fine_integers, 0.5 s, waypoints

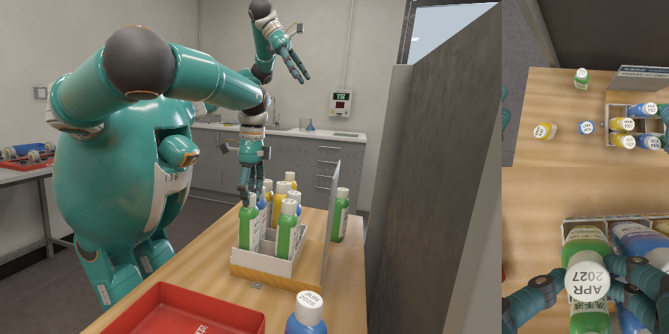R 397 -77 204, 0 1 -100, 1 100 1, 27, tips 0 -22 145, 12 23 147, -12 21 146. L 447 196 517, 59 0 -81, -1 -100 -1, 126, tips 0 75 145, 12 -74 147, -12 -74 147. Base. Camera 610 -700 441, -31 92 -23, 94 33 5
39718,-7660,20434,83,31369,111,2726,0,-2238,14498,1152,2270,14673,-1151,2125,14585,44663,19629,51669,-29848,209,-9681,12610,0,7512,14545,1151,-7407,14654,-1151,-7407,14654,0,0,0

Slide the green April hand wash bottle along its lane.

39735,-7733,21659,77,31395,89,3719,0,-2813,14506,1151,2839,14685,-1152,2667,14600,44683,19620,51659,-29847,212,-9676,12610,0,7512,14545,1151,-7407,14654,-1151,-7407,14654,-15,-7,0
